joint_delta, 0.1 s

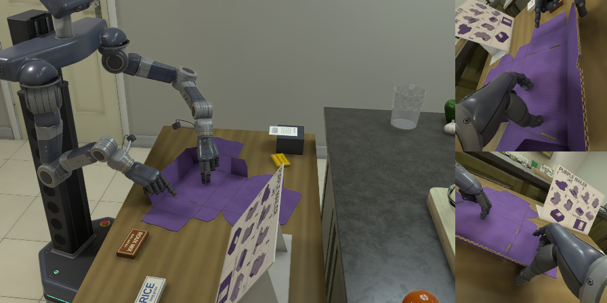R joints 52 -1 -47 119 13 -67 3, 472 -173 51, 25 23 -94, 97 -6 24, 72, tips 15 -12 123, 15 105 124, 6 43 75, -10 40 66, -22 38 60. L joints 33 66 -89 80 74 -50 -14, 540 40 17, 2 1 -100, -53 85 0, 71, tips 15 -4 124, 23 -90 125, 6 -90 125, -10 -40 66, -21 -39 60. Torso joints 492. Base. Camera 1214 -1364 1008, -33 80 -50, 92 38 0

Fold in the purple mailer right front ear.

R499524501480517505502499t500500500i500500500m500500500r500500500l500500500 L487498492481499493498506t499501501i499497500m501494502r500500500l501500499 T499 B500500500
